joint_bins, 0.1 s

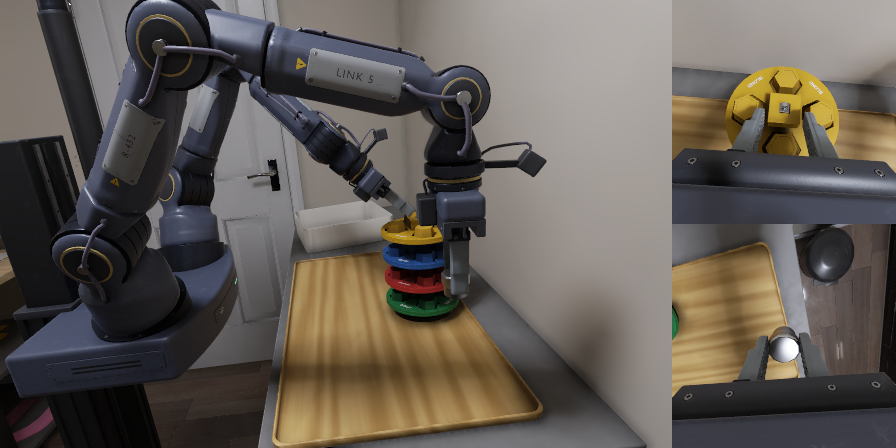R joints 3 38 -9 67 -15 72 3, 565 -332 1059, 0 0 -100, -14 -99 0, 34. L joints -32 38 -7 103 -86 28 -85, 582 40 1059, 71 -1 -70, 0 -100 0, 44. Torso joints 578. Base. Camera 406 -795 1289, 2 96 -29, 99 -6 -10

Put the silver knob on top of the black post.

126 128 131 129 126 128 119 57 124 123 129 134 135 138 131 103 128 128 128 128
